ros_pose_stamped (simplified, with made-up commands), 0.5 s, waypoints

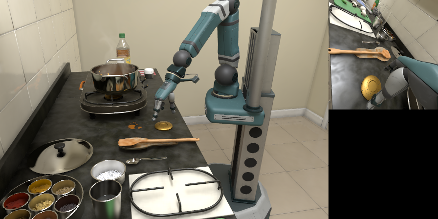R 326 373 888, 1 2 -100, 61 79 2, 67, tips 15 -9 124, 16 102 125, 6 44 74. Base. Camera 184 1318 1343, 13 -90 -41, -99 -15 0
pose: {position: {x: 0.3263, y: 0.3732, z: 0.8883}, orientation: {x: 0.320, y: 0.947, z: 0.011, w: 0.004}}
gripper: {position: 0.0673}
thumb: {thumb_x: 0.0154, thumb_y: -0.0092, thumb_z: 0.1240}
index: {index_x: 0.0157, index_y: 0.1023, index_z: 0.1249}
middle: {middle_x: 0.0060, middle_y: 0.0439, middle_z: 0.0745}
base: {forward: 0.0000, left: 0.0000, turn_left: 0.000}

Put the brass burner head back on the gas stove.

pose: {position: {x: 0.3271, y: 0.3730, z: 0.8311}, orientation: {x: 0.321, y: 0.947, z: 0.011, w: 0.004}}
thumb: {thumb_x: 0.0152, thumb_y: -0.0092, thumb_z: 0.1240}
index: {index_x: 0.0157, index_y: 0.1032, index_z: 0.1249}
middle: {middle_x: 0.0060, middle_y: 0.0439, middle_z: 0.0744}
